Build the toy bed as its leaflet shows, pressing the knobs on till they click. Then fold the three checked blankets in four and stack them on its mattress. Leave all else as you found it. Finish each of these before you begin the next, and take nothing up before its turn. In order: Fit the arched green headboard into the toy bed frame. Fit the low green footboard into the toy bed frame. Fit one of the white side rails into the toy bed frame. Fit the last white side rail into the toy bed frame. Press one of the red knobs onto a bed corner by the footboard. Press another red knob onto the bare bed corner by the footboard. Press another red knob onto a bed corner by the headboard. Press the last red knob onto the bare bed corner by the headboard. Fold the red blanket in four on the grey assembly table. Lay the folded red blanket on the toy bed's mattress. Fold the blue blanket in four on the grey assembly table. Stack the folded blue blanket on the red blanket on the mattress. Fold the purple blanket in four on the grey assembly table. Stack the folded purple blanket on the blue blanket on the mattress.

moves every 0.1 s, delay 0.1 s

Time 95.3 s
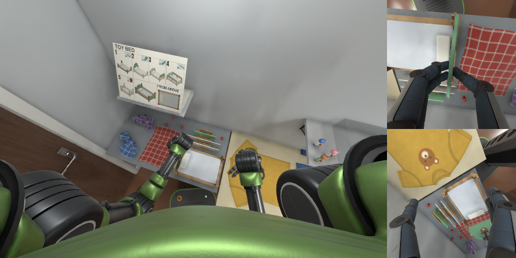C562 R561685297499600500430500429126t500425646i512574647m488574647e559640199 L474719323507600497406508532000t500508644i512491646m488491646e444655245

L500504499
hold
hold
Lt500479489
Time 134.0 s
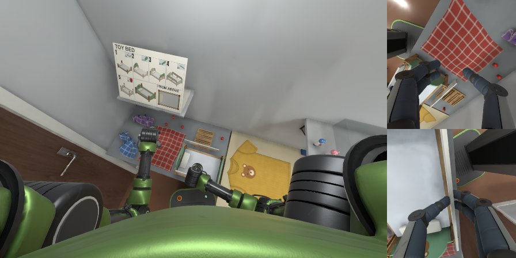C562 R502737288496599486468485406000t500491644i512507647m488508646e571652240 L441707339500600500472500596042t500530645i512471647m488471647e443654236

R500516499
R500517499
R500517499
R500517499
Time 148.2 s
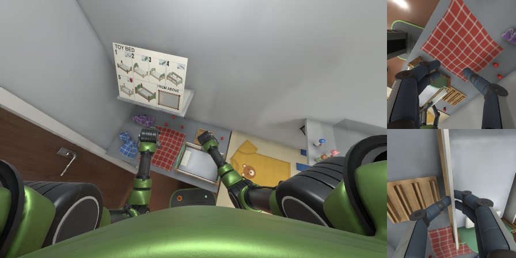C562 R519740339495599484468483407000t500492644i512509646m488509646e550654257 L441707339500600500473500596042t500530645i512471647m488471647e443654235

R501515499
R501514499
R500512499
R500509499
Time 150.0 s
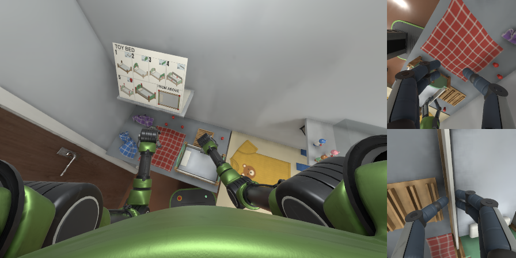C562 R519747339495599484468483407015t500484645i512517647m488517647e548654260 L441707339500600500473500596042t500530645i512471647m488471647e443654235

hold
hold
hold
R500492500t500491500i500509500m500509500
R501482500501500500500t500490500i500510500m500510500
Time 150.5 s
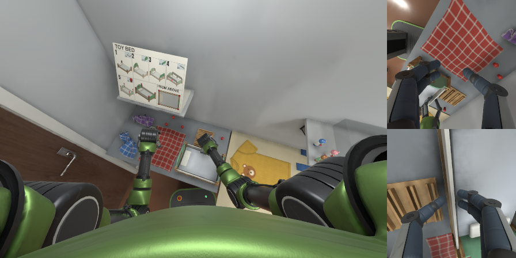C562 R519747339495599484468483407023t500479645i512519646m488519646e548654260 L441707339500600500473500596042t500530645i512471647m488471647e443654235

R503469501503500500500
R507461503504500500500
R519466512504501499500
R533476523505503499500
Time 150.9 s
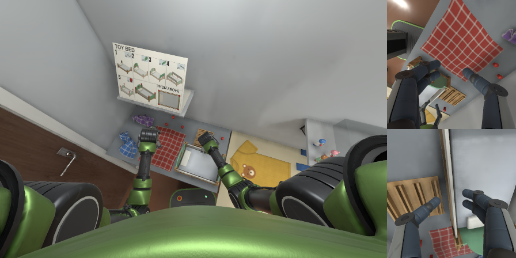C562 R520739340495599487468486406042t500470645i512529646m488529647e550654256 L441707339500600500473500596042t500530645i512471647m488471647e443654235

R545488532505504498500
R551495537505504498500
R553499539505504498500
R553502539505503498500
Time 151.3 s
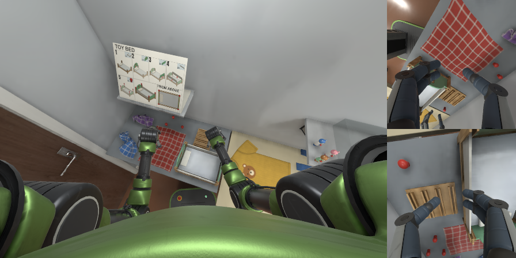C562 R533734350496600491464491407042t500470645i512529646m488529647e551654257 L441707339500600500473500596042t500530645i512471647m488471647e443654236

R552507538505503497500
R550512537505503497500
R544518532505503497500
R537521527
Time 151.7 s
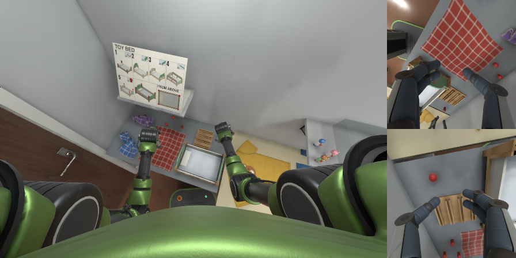C562 R549737362498600496461496408042t500470645i512529646m488529647e551653264 L441707339500600500473500596042t500530645i512471647m488471647e443654235

R528520520504502499500
R520516515503501499500
R512510508
hold
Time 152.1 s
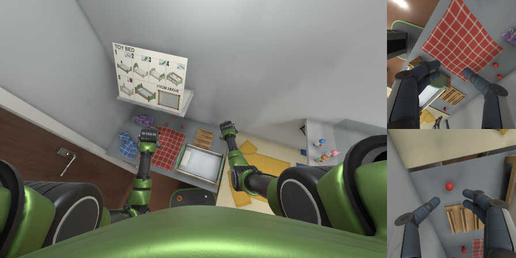C562 R558743368499600500459499409042t500470645i512529646m488529647e552651273 L441707339500600500473500596042t500530645i512471647m488471647e443654235

hold
R501500500
hold
hold
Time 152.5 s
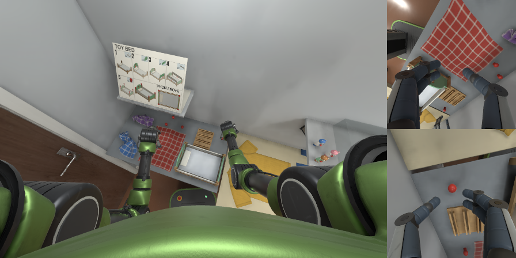C562 R559744369500600500459500409042t500470645i512529646m488529647e553651275 L441707339500600500473500596042t500530645i512471647m488471647e443654235

hold
R500504499e500504501 L500504499e500505501
R500512499e500513501 L500512499e500513501
R500522499e500521502 L500523499e500522501
R500530499e500526504 L500531499e500527500
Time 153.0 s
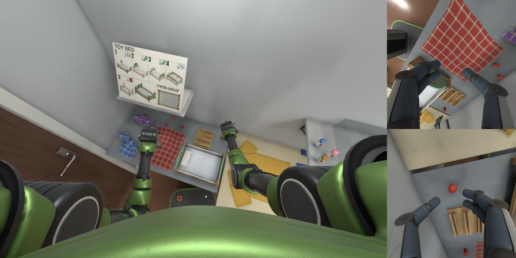C562 R562743369500600500459500409042t500470645i512529646m488529647e556649275 L444706339500600500473500596042t500530645i512471647m488471647e446653235

R500533499e500528504 L500533499e500529500
R500532499e500528503 L500532499e500529500
R500527499e500529500 L500527499e500529500
R500518499e500525498 L500518499e500525501
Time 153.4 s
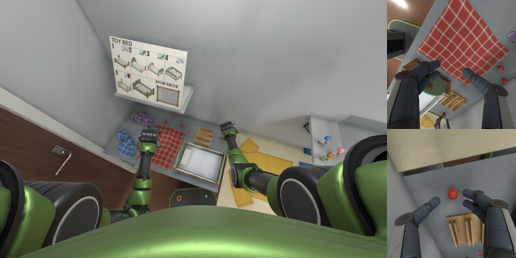C562 R561747369500600500459500409042t500470645i512529646m488529647e555652275 L443710339500600500474500596042t500530645i512471647m488471647e444656236

hold
hold
hold
hold
